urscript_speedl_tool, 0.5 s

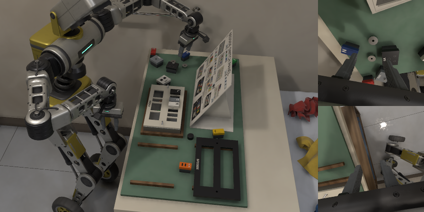R -187 1181 1175, 0 100 0, -99 0 12, 40. L 140 1201 1737, -18 97 15, -63 0 -78, 60. Base. Camera 1311, 1 67 74, 100 -1 0

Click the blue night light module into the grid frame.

speedl(in_tool([0.000, 0.000, 0.000, 0.00, 0.00, 0.00]), a=5) # right
rq_move(163) # right
speedl(in_tool([-0.051, -0.109, 0.056, 0.03, 0.00, 0.18]), a=5) # left
rq_move(117) # left
set_base([0.000, 0.000, 0.000])
